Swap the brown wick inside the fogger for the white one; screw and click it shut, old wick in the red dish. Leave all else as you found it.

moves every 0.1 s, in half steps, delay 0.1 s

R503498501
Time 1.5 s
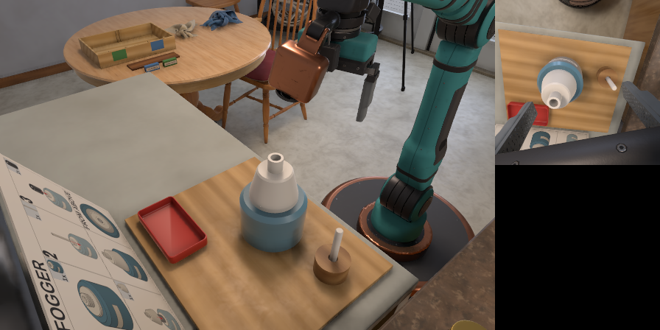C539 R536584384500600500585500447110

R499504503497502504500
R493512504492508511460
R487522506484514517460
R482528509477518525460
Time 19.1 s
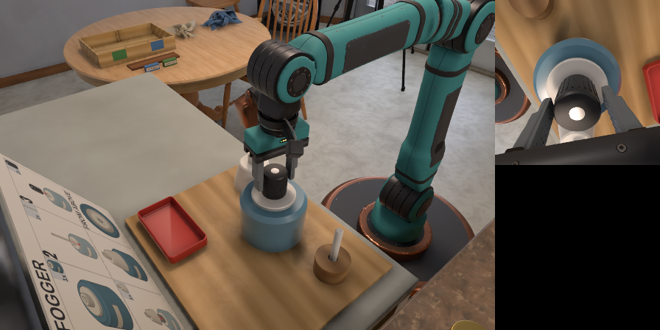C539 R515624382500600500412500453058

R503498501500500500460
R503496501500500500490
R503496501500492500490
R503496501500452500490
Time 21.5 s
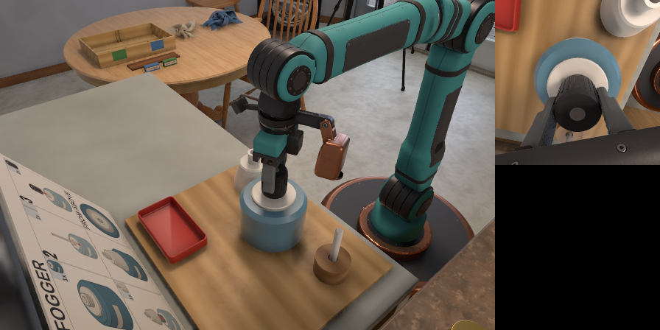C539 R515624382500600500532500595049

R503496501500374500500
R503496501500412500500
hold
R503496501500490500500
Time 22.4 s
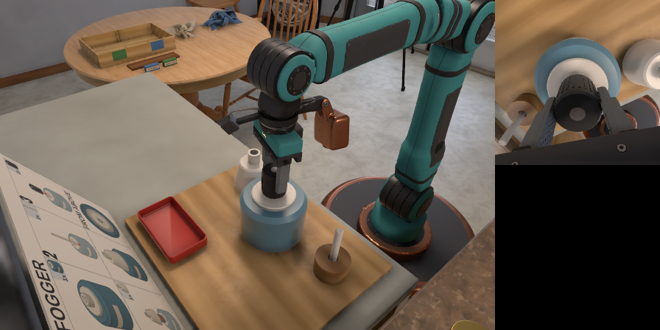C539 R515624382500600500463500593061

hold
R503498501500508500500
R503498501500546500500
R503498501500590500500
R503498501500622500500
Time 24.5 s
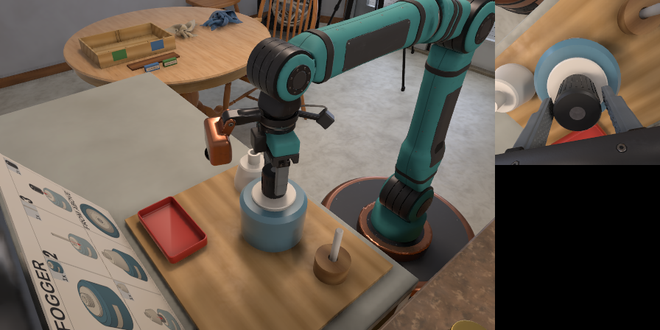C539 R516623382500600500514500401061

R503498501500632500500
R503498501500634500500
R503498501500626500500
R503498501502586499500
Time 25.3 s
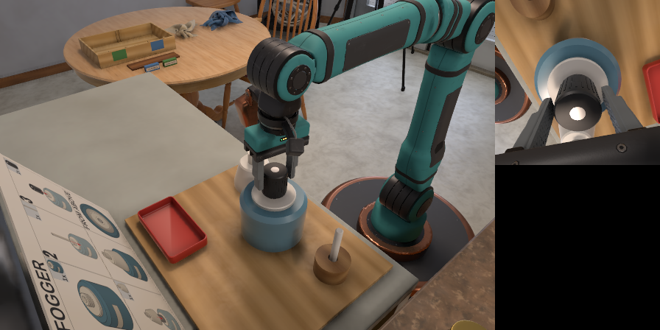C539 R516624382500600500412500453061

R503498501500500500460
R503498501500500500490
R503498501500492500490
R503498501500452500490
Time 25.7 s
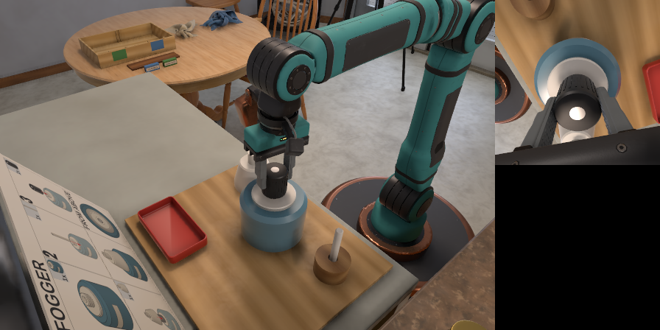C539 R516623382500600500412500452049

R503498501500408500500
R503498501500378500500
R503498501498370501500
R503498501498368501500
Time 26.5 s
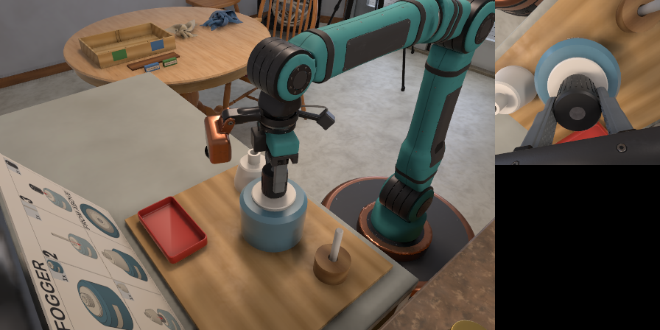C539 R516623382500600500541500409049

R503498501500368500500
R503498501500366500500
R503498501500366500500
R503498501500366500500
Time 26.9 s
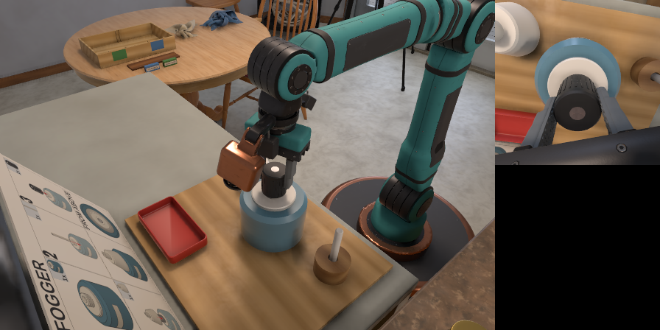C539 R516623382500600500591500459049

R503498501500368500500
R503498501500368500500
R503498501500368500500
R503498501500366500500
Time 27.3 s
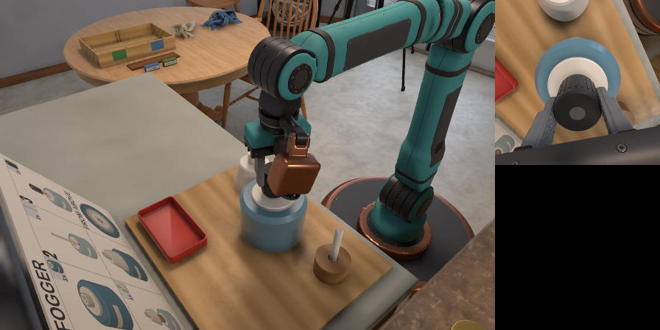C539 R515623382500600500587500549049

R503498501500366500500
R503498501500366500500
R503498501500368500500
R503498501500368500500
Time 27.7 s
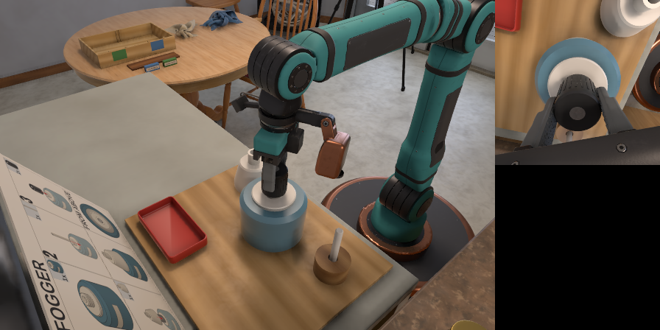C539 R516623382500600500532500595049

R503498501500374500500
R503498501500412500500
hold
R503498501500490500500
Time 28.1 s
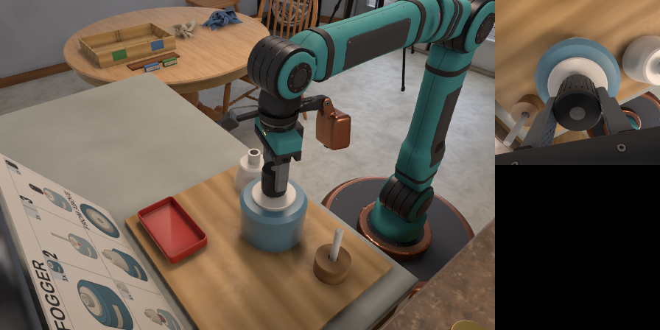C539 R516623382500600500464500593049

hold
hold
R503498501500500500512
hold
hold
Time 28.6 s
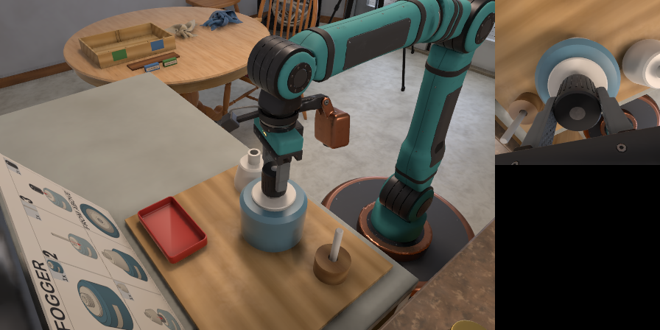C539 R516623382500600500464500593059

hold
R503498501500508500500
R503498501500546500500
R503498501500590500500
R503496501500622500500
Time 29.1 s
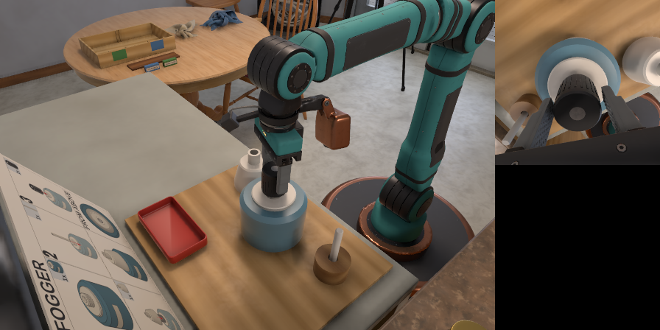C539 R516623382500600500471500596061

R503496501500632500500
R501496502500634500500
R501498502500634500500
R503498501500632500500
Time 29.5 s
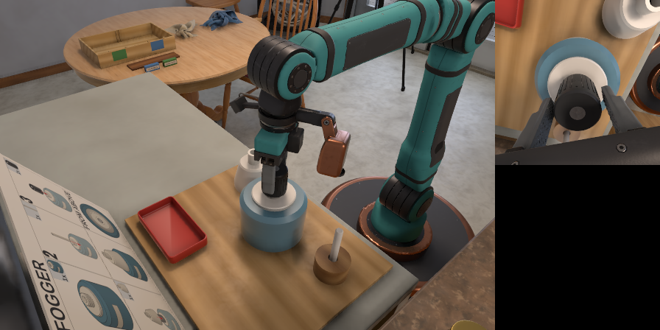C539 R515623382500600500556500583061

R503498501498632501500
R503498501498632501500
R503496501500634500500
R503498501500634500500
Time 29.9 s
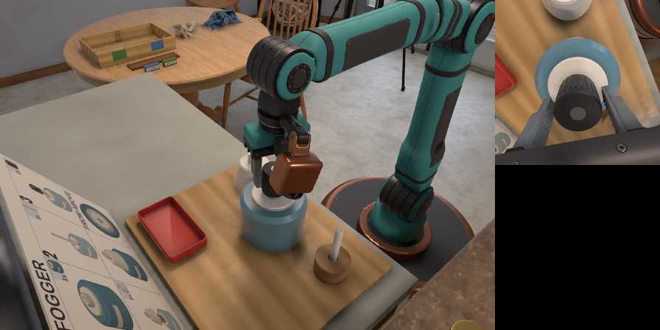C539 R515623382500600500597500524061

R503498501500634500500
R503498501501632502500
R503496501501632502500
R503496501501632502500
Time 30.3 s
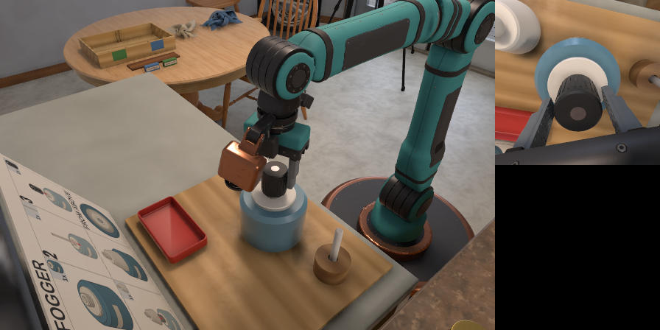C539 R515623382501600500583499444061

R503498501500632500500
R503498501500632500500
R502498499500634500500
R503498501501634502500
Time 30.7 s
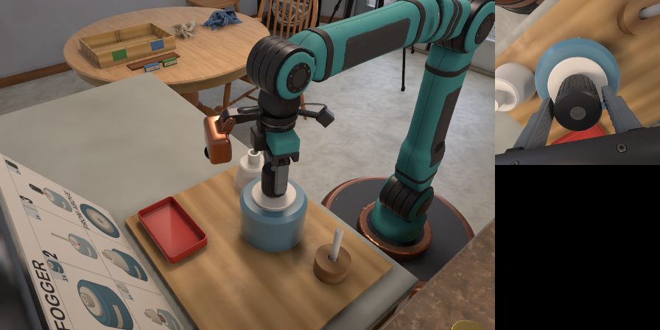C539 R515623382501600500515500401061

R503496501501634502500
R503496501500632500500
R502498499500624500500
R503498501500586500500
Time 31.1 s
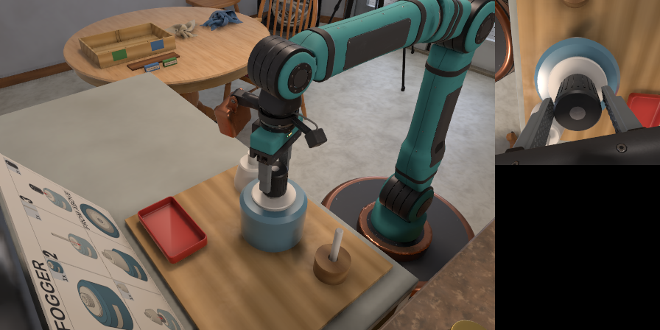C539 R515623382500600500436500423061

R503498501500542500500
hold
R503498501500500500460
R503498501500500500460
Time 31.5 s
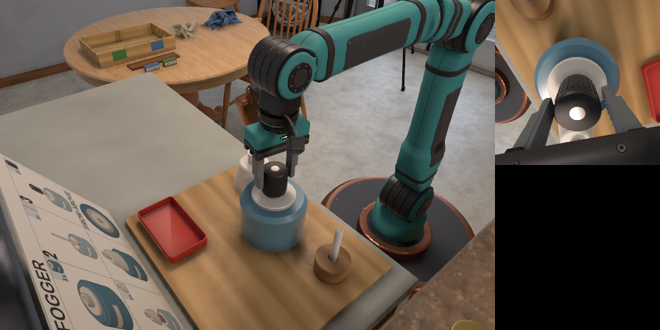C539 R515623382500600500412500453061

R503498501500500500460
R503498501500500500490
R503498501500492500490
R503498501500454500490
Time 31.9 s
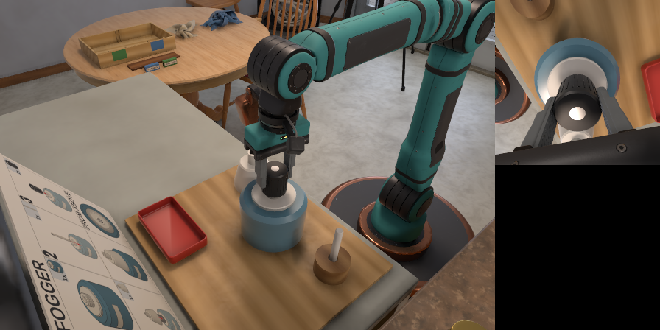C539 R515623382500600500412500452049

R503496501500408500500
R503496501500378500500
R503496501500368500500
R503496501500368500500
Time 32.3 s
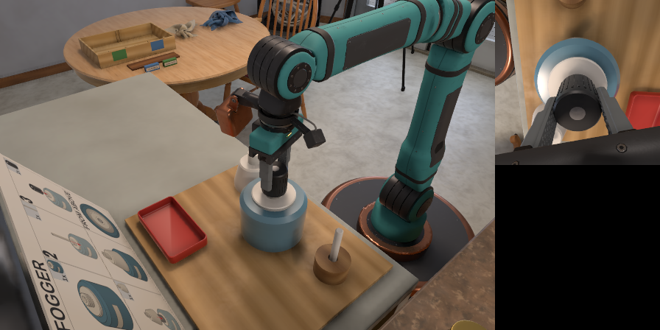C539 R515623382500600500450500413049

R503496501500366500500
R503496501500366500500
R503496501500366500500
R503496501501368502500
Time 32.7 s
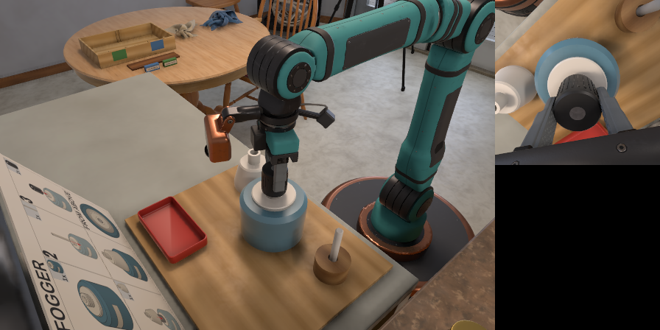C539 R515623382500600500531500405049

R503496501501368502500
R503496501500368500500
R503496501500366500500
R503496501500366500500
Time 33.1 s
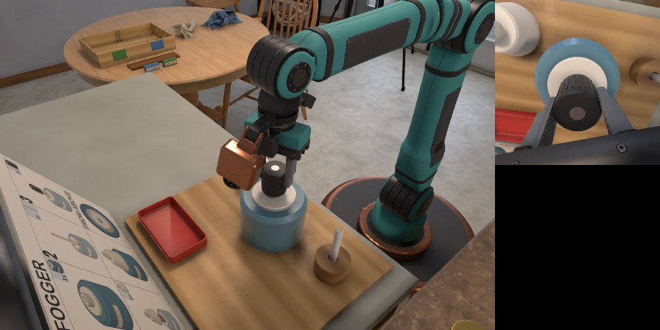C539 R516622382501600500591499459049

R503496501500366500500
R503496501498368501500
R503496501498368501500
R503496501498368501500
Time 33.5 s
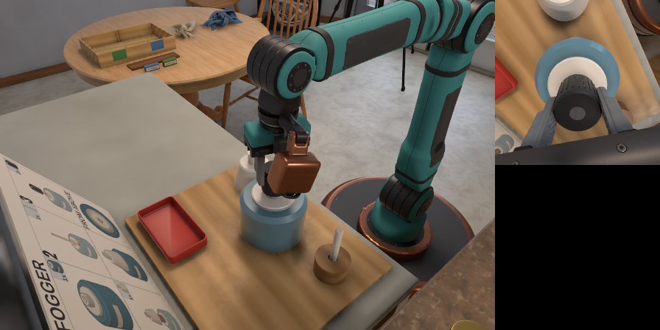C539 R516622382500600500587500549049

R503496501498366501500
R503494501498366501500
R502492499498366501500
R502492499500368500500
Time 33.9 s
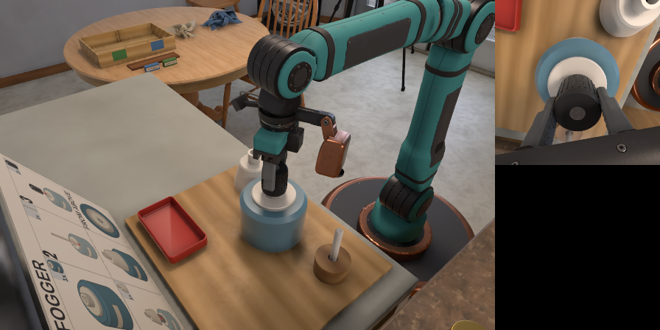C539 R516622382500600500532500595049

R502490499500376500500
R503490501500414500500
R503490501500458500500
hold
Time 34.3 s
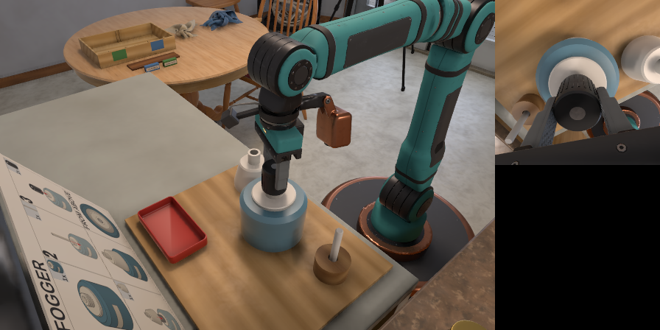C539 R516621382500600500465500594049

R502498499500498500500
hold
hold
R503484501
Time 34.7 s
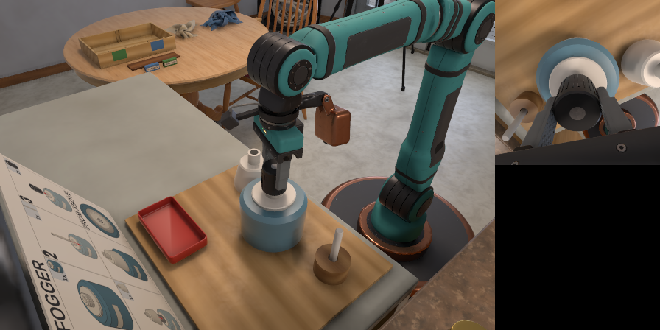C539 R515621382500600500463500593049

R504470503
R504448503
R502438499500502500500
R499442489500506500500
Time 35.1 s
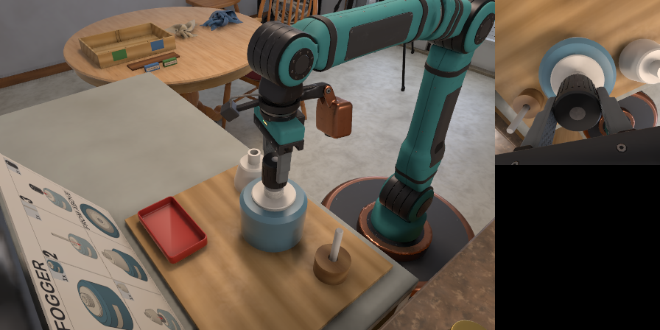C539 R516616382500600500463500593049

R494460474500514500500
R491480455500534500500
R487494439498556501500
R485508431498578501500
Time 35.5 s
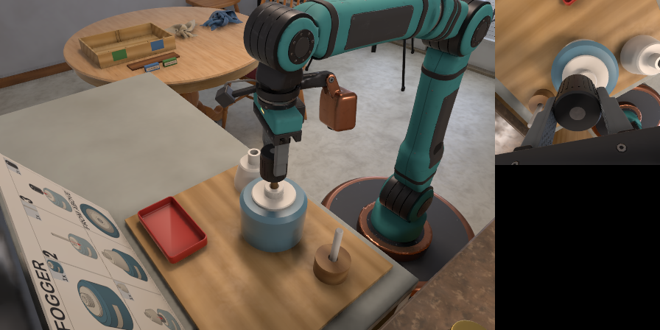C539 R514609375500600500481500598049

R485516431498590501500
R486524437500598500500
R488530441500600500500
R490538445498600501500
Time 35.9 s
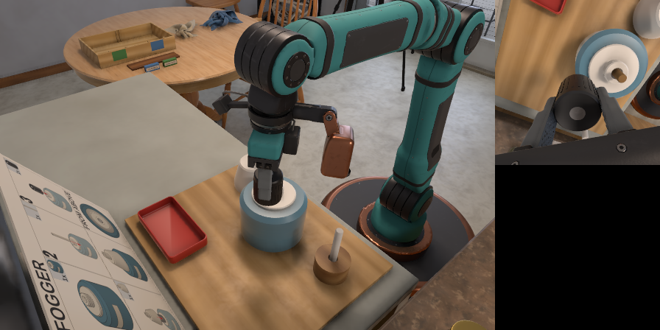C539 R511613365500600501532499595049

R490544449498600501500
R492552457498600501500
R494558465498600501500
R496562475498600501500
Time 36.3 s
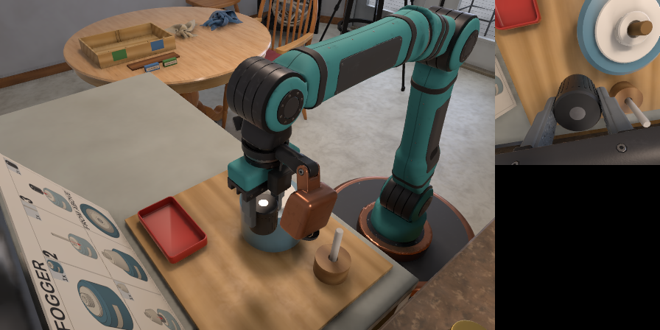C539 R509623355500600500586499551049

R497564481498600501500
R500566487500600500500
R500568491500598500500
R501572493501590502500
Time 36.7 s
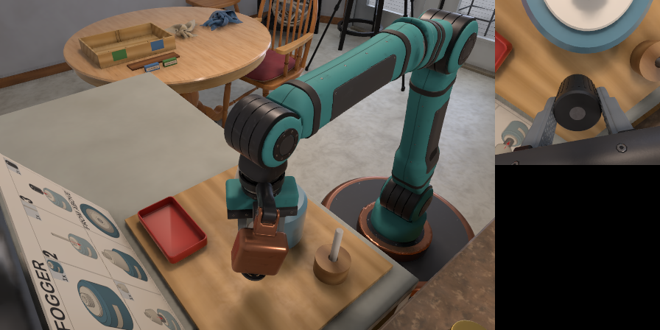C539 R508634352501600500600499499049

R500574496499576503500
R503566496499550503500
R503554501498526501500
R503540501500510500500
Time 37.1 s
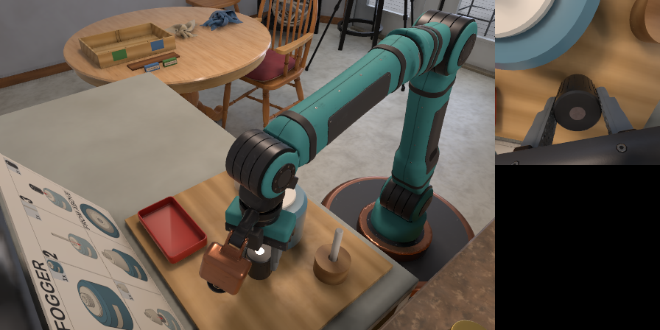C539 R508648351500600500590500456049

R503528501
R502516499
hold
hold
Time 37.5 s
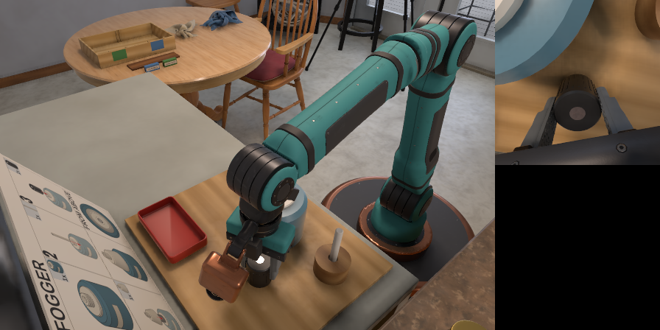C539 R508652351500600500589500454049

hold
R503498501500500500521
hold
hold
hold
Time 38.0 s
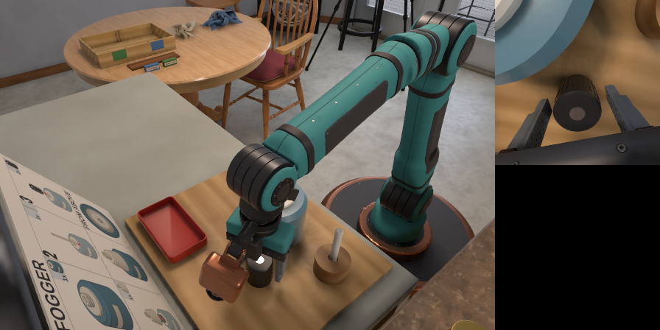C539 R508652351500600500589500455070

R503490501
R503476501
R502450504499502503500
R504420507496504504500
R508398516490510512470
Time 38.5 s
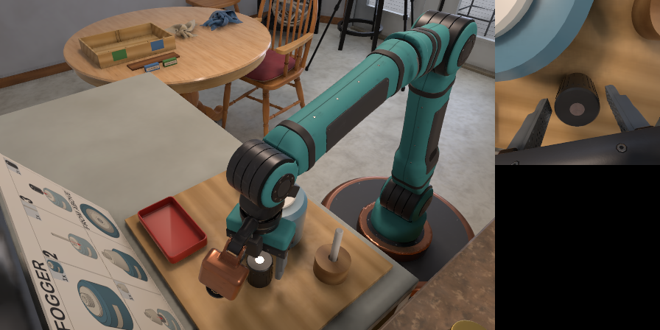C539 R508647351500600500589500454070

R514388529482518518500
R519394542476524523500
R525402554472526525500
R532416567472526525500
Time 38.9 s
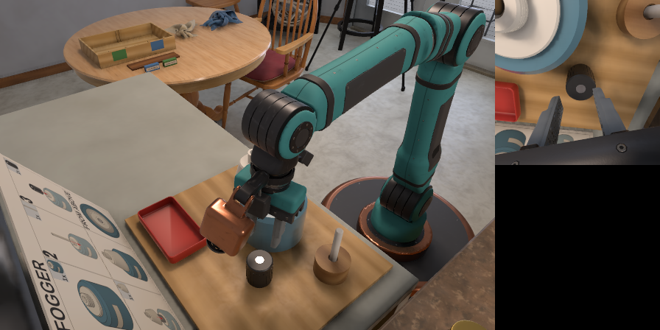C539 R509631355490599491584503446040

R537428578472526525500
R541444587471526526500
R544460592471526526500
R546476596470524524500
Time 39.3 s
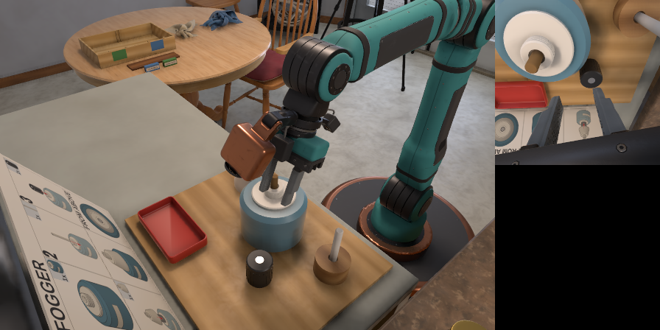C539 R515617368473593477573505432040

R545490594471522523500
R538498579476518519500
R528502560483514515500
R515502535490508507500
